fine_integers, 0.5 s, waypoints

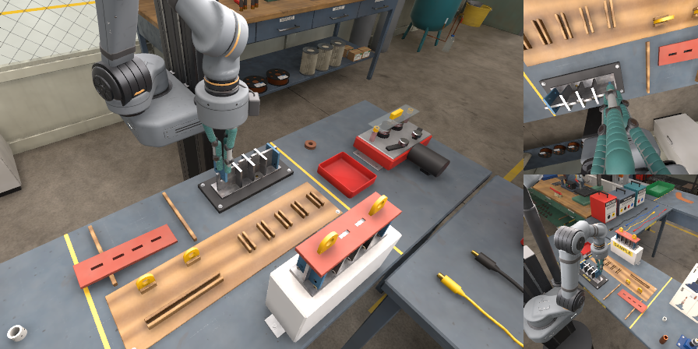R 43 412 117, 0 -1 -100, 87 50 0, 8. Base. Camera 304 847 595, -46 -53 -71, -79 61 6
4308,41206,11723,15671,27206,-90,799,0,0,0

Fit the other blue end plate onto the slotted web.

4313,41214,10388,15645,27219,-93,18,-20,5,0
